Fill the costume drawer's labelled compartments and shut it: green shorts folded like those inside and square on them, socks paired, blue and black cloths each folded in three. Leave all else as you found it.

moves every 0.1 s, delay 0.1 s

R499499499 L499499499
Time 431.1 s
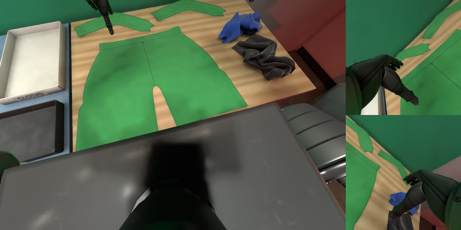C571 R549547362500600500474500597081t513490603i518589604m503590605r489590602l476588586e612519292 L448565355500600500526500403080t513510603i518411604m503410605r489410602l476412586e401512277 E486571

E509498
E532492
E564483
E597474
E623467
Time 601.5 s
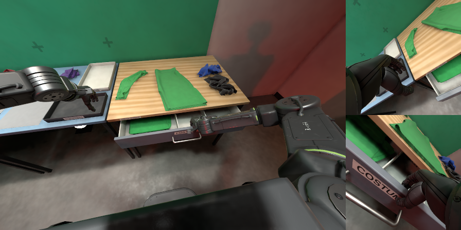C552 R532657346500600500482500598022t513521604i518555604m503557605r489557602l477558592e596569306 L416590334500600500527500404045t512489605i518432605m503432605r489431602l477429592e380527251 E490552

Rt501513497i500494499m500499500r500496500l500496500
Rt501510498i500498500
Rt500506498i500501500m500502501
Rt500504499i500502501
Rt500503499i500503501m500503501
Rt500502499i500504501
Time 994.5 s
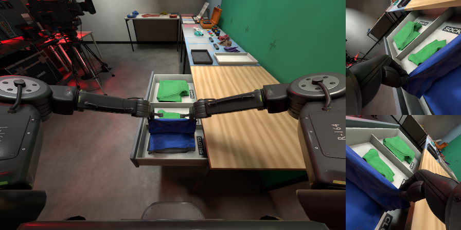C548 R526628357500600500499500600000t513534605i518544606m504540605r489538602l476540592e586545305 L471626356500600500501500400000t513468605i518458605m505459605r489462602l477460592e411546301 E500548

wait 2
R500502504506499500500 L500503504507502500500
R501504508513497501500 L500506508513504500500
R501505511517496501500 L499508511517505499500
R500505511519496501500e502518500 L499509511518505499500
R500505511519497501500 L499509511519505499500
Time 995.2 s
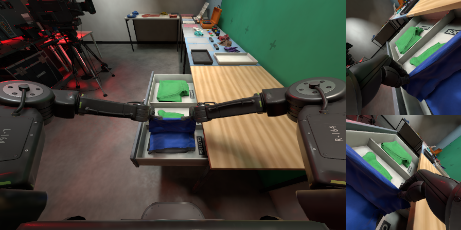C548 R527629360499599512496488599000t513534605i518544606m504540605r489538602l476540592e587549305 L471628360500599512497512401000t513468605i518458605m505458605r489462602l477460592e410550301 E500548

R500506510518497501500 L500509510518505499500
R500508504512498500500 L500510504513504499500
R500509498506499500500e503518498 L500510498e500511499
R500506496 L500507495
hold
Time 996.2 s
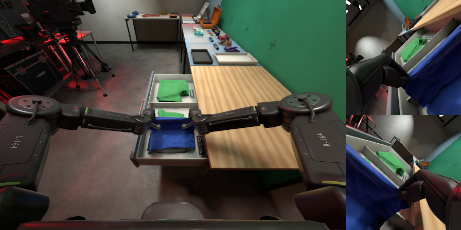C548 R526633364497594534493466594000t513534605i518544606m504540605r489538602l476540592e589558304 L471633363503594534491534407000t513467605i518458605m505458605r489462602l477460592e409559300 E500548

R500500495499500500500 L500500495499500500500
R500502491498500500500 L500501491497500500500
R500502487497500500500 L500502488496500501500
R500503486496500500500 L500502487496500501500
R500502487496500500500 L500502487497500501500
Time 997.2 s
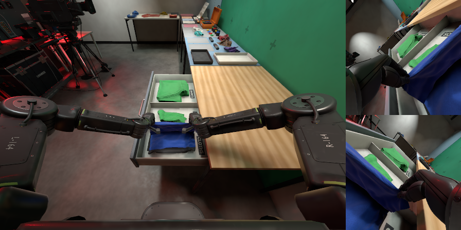C548 R526635355498597526492474596000t513534605i518544606m504540605r489538602l476540592e591558303 L471635354503597526491526404000t513467605i518458605m505458605r489462602l477460592e407559299 E500548

R500506485494500500500 L500506485494500501500e501496501
R500506485494500500500 L500506485494500501500
R500507486494500499500 L500507486494500501500
R501508487494500499500 L500508487494500501500
R500509488494500499500 L500509487494500500500
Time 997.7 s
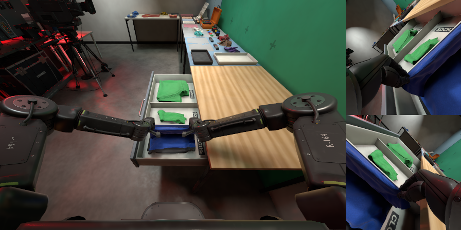C548 R526639348499599517492483598000t513534605i518544606m504540605r489538602l476540592e591558303 L471639348501599517491517402000t513467605i518458605m505458605r489462602l477460592e407558299 E500548

R500509487494500500500e502507498 L500509487494500500500e499506499
R500509487494500500500e503509497 L500509487494500501500e499508499
R500509487494500500500e504510497 L500508488494500501500e499509498
R500508488494500500500 L500508488494500501500
R500509488494500499500 L500509488494500500500
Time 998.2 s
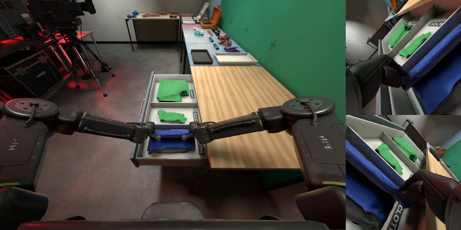C548 R527643343499600507492493599000t513534605i518544606m504540605r489538602l476540592e592560302 L471643342500600507491507401000t513467605i518458605m505458605r489462602l477460592e406560298 E500548

R500510488494500499500 L500510488494500500500
R500511487494500499500 L500512488494500501500
R500512487494500500500 L500513487493500501500
R500513487493500500500 L500513487493500501500
R500513487493500500500 L500512487493500501500
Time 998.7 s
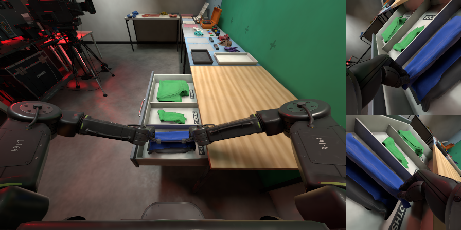C548 R527648337500600498492502600000t513534605i518544606m504540606r489538602l476540592e591563302 L471648337500600497491497400000t513467605i518458605m505458605r489462602l477460592e407563298 E500548

R500512488494500500500 L500512487494500501500
R501511489495500499500 L500512489495500501500
R501511490495500499500 L500511490496500500500
R500511491495500500500 L500510491496500500500
R500510492496500500500e496502502 L500509492496500500500e504502502
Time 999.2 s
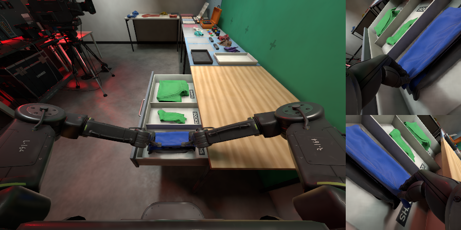C548 R527654332501599488492512599000t513534605i518544606m504540606r489538602l476540592e590565302 L471654331499599488491488401000t513467605i518458606m505458605r489462602l477460592e408565299 E500548

L500506495e505500503
R500502497 L500503497
R500500499
hold
hold
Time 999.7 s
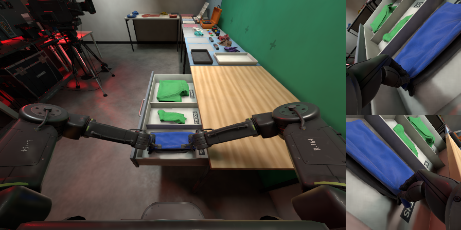C548 R527656330501599485492515599000t513534605i518544606m504540606r489538602l476540592e589566303 L471657329499599485491485402000t514465604i518456606m505458605r489462602l477460592e409566299 E500548

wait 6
Lt505462475
hold
hold
hold
hold
hold
R500501499t505536477i497478488m501491494r500502500l500502501 L500500499t503467480i497522489m499509495r500498501l499498500
R500502499t502518491i499494497m500503498r500507500l498509501 L500501499t500485492i499505497m499498498r499490502l498490501
Rt500493499i499510500m500516500r498519501l499518501 Lt498509500i499490500m499489500r499483501l499481501
Rt500482500i499515499m500520501r500518501l500518500 Lt498518500i499485499m499485500r500483500l500481500
Rt500478500i499516498m501518500r501512500 Lt498521501i499484499m499484501r501490499l501489499
Rt500486501i500510500m501508500r501508499l501506499 Lt499513501i500491499r501492499l501494499
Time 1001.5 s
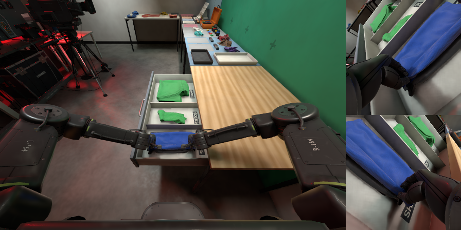C548 R527657330501599485492515599010t513530604i518552606m503553605r488553603l475556593e589566302 L471657329499599485491485402009t513470604i518448606m504449604r488447603l475443593e409566299 E500548

Rt500496500i500503500l501504499 Lt500504501i500497500l501497499
Rm500499500 Lm500499500
Lt500499500i500501500
hold
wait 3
R500494499 L500494500
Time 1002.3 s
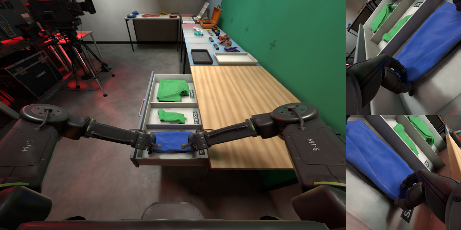C548 R527657330501599485492515599031t513518604i518561605m504561605r489561602l477563592e589566303 L471657329499599485491485402030t513482605i518440605m503439605r489439602l477437591e409566299 E500548

R500489499 L500488499
R500485499 L500484499
R500484499 L500484499
R500482499 L500482499
R500480499501500500500 L500480500501500500500
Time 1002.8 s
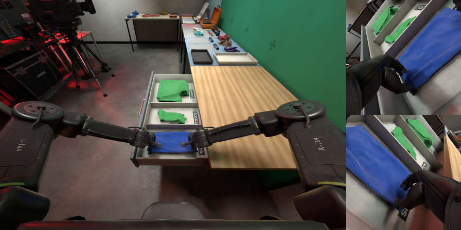C548 R527652330501599485492515599031t513518604i518561605m504561605r489561602l477563592e591564302 L471652329499599485491485402030t513482605i518440605m503439605r489439602l477437591e408563299 E500548

R500479499502500500500e505487499 L500480499
R500479499e505486499 L500479499502500500500
R501479499502500500500e504486499 L500479498502500500500
R501480499 L500480499502500500500
R500487499 L500487499
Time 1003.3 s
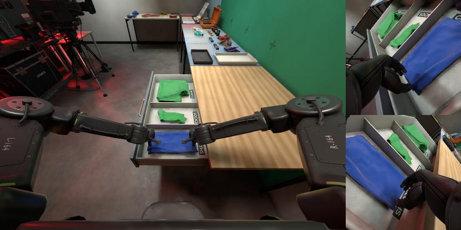C548 R527643330501599487492513599031t513518604i518561605m504561605r489561602l477563592e593558302 L471643329499599487491487401030t513482605i518440605m503439605r489439602l477437591e405558298 E500548

hold
R500498499 L500498499
hold
R500499499
R500498499 L500498499
R500489499501500500500 L500489500501500500500e499491500
